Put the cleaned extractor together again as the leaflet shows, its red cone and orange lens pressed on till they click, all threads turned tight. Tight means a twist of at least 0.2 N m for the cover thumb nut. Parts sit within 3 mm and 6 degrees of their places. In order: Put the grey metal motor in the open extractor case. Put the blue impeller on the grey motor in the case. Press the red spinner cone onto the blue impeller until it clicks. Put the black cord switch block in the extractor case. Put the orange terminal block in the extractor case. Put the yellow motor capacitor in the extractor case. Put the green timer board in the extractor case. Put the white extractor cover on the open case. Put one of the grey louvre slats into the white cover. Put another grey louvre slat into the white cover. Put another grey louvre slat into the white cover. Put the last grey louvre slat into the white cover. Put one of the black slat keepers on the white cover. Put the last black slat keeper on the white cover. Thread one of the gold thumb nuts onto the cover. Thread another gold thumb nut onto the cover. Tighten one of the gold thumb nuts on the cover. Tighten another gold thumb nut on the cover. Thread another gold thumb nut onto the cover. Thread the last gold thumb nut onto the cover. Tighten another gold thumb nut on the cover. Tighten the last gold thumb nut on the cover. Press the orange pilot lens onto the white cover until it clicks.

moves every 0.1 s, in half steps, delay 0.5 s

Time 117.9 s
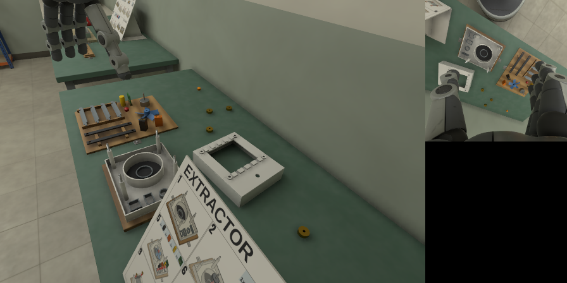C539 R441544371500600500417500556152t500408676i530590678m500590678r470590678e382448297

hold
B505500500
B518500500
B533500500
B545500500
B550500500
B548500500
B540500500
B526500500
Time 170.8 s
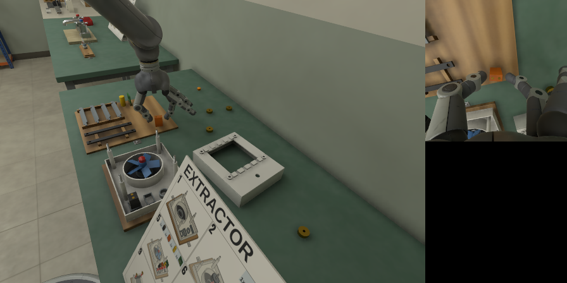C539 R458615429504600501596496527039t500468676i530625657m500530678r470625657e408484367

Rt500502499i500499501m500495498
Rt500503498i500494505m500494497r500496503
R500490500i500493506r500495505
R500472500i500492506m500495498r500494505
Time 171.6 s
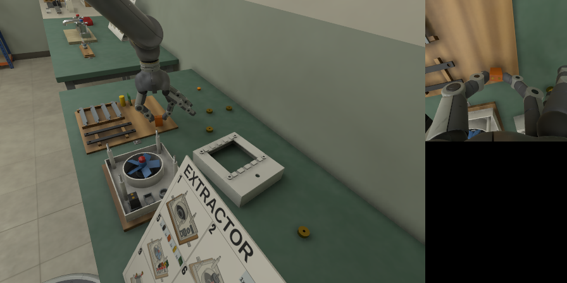C539 R458615429503600501596496527024t500475676i530622659m500522678r470622659e409484367

R504416460500518500500i500499501r500499500
R505446428498534500500
R506474404498544502500i500502498r500499500
R508490396498546502500i500501499r500498501
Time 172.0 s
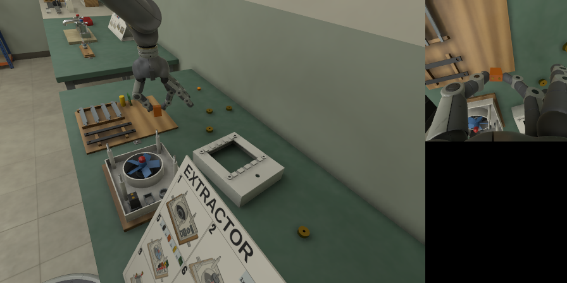C539 R458605428504600501596496527024t500475676i530615665m500523678r470615665e407478363

R509496394498548500500
R507498394498548500500i500497501
R507498392498548500500
R507498392500548500500
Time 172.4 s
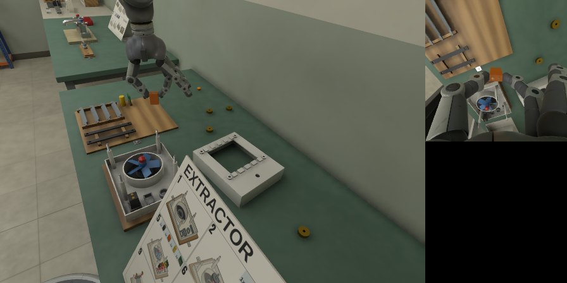C539 R458587420504600501599496513024t500475676i530611668m500523678r470613666e402467353

R507498394500548502500
R509498394498548502500e488480461
R509498394498548500500
R507498394498548500500
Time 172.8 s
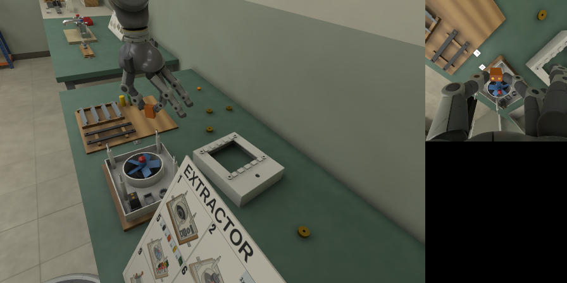C539 R460585394504600499596496472024t500475676i530611667m500523678r470611667e399458342

R508510400498546500500
R507530412498540502500
R506554436498528500500
R503574466498516500500
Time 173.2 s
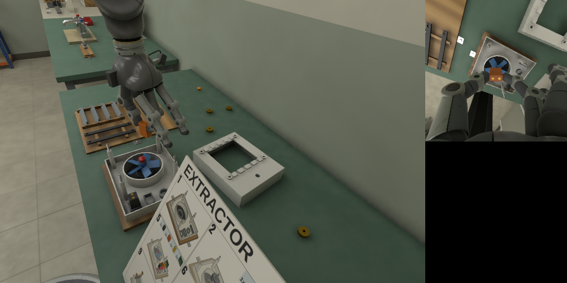C539 R462585370503600499579497439024t500475676i530610667m500523678r470611667e397452332

R504580482
R508578485
R512558479
R517532474
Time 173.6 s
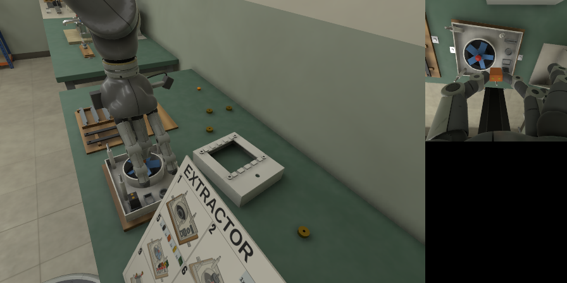C539 R463588351502600498558497418024t500475676i530610667m500523678r470611667e397449325

R514512477
R508506485
R505502492
hold
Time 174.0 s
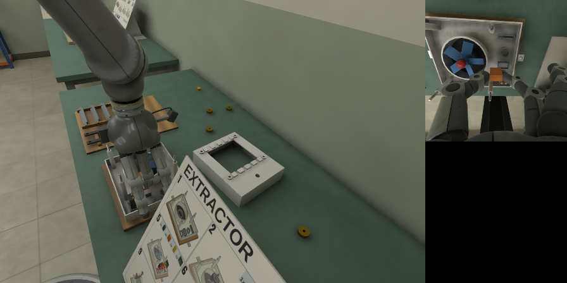C539 R464605346501600497552496415024t500475676i530610667m500523678r470611667e406456335

hold
R500500500
hold
hold
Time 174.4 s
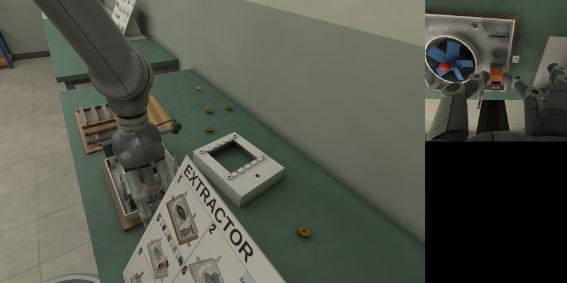C539 R467610341502600497552497415024t500475676i530610667m500523678r470611667e412458336

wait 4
R502500500498502500500
R504502502498502502500
hold
R502504500
R500508500
R500510500
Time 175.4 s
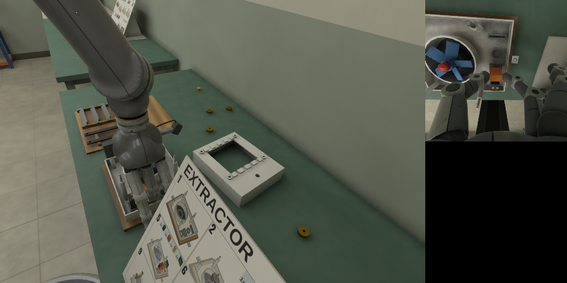C539 R467610340502600497552496415024t500475676i530610667m500523678r470611667e412458336

R500512500
R500512500
R500508498
hold
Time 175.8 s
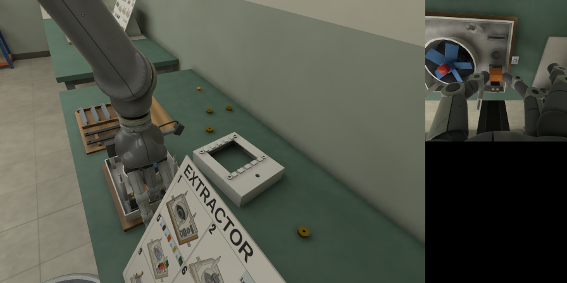C539 R468610341501600496551496414024t500475676i530610667m500523678r470611667e413459337

hold
hold
R500498502t500501500m500497499
Rt500501500m500499500
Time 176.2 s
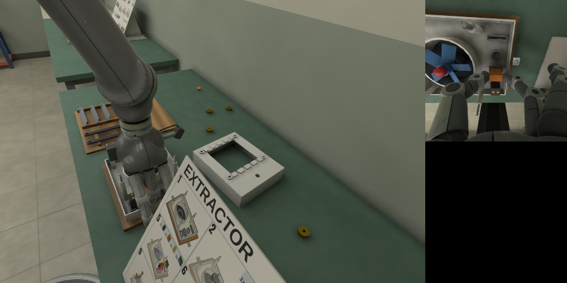C539 R468613341501600496551496414024t500475676i530610667m500523678r470611667e414460339

R500496500t500498500m500502500
R500492500t500497500m500503500
R498476502t500496500m500504500
R493460507i500501499m500504500r500501499
R483454526i500508495r500507495
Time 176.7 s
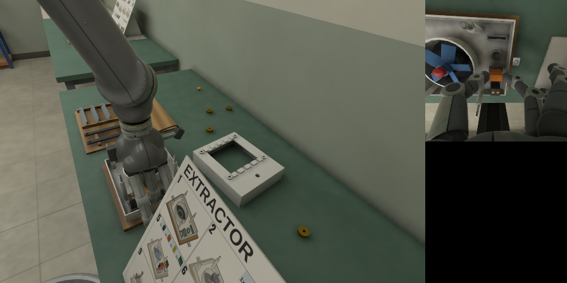C539 R468613341501600496551496414025t500474676i530610667m500523678r470611667e415460339

R473456546i500511493r500510493
R467464567t500499500i500511492
R464472583i500507494r500507494
R461484593i500504496r500505496
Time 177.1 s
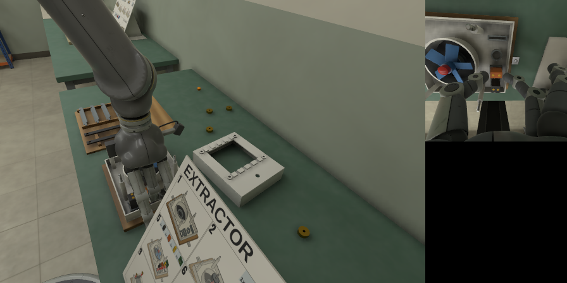C539 R468609341501600496551496414031t500472676i530610667m500526678r470611667e413459337

R460496595
R460502597500500500500i500502499
R458502598
R456502596
